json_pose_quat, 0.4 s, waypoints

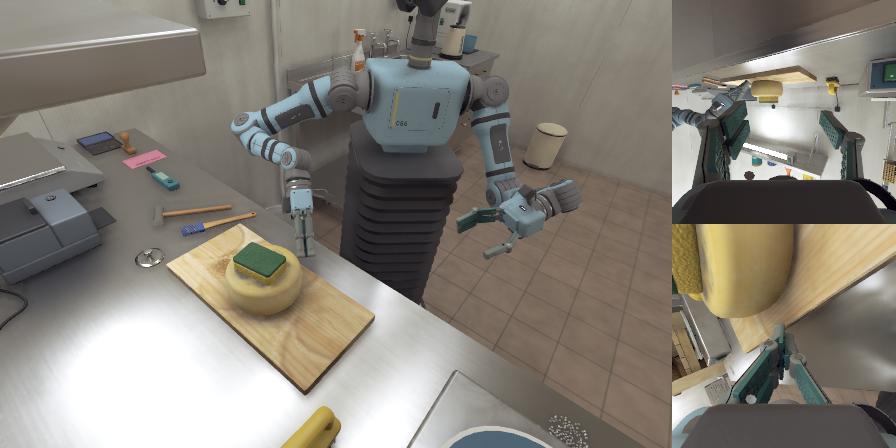R 394 -319 48, 72 9 -69, -69 -8 -72, 0. L 462 60 141, 23 -91 -34, 97 25 -1, 90. Camera 1026 -329 639, -78 10 -62, 8 100 5
{"right": {"position": [0.394, -0.319, 0.048], "rotation": [0.296, -0.689, 0.609, -0.257], "gripper": 0.000}, "left": {"position": [0.462, 0.060, 0.141], "rotation": [0.451, 0.502, 0.648, -0.354], "gripper": 0.090}}

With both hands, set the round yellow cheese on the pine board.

{"right": {"position": [0.397, -0.321, 0.031], "rotation": [0.293, -0.693, 0.606, -0.258]}}
